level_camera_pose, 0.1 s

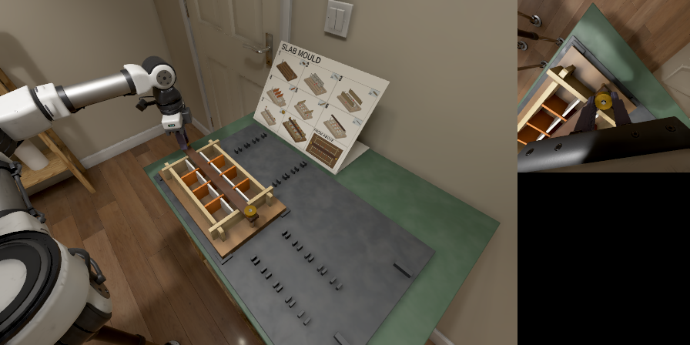R -255 491 578, 1 100 0, -13 0 99, 27. Base. Camera 596, -3 74 67, 100 4 0
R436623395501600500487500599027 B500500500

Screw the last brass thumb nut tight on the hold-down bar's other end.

R436623395501600500517500599015
